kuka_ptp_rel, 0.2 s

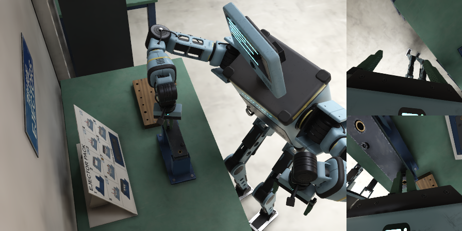R joints 142 46 -103 113 106 -88 18, 460 -205 165, 0 0 -100, 73 -68 0, 12. L joints 147 72 -84 115 -67 115 -122, 387 372 278, -1 0 -100, 17 -99 0, 110. Torso joints 375. Base. Camera 1078 647 1510, -38 -51 -77, -79 62 -1

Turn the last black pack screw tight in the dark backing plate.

R: PTP_REL {A1 1.41, A2 -0.42, A3 -2.01, A4 -0.31, A5 1.02, A6 1.07, A7 23.18}
R: GRIP(0.1)
L: PTP_REL {A1 -0.09, A2 0.08, A3 -0.05, A4 0.05, A5 -0.07, A6 -0.08, A7 -0.06}
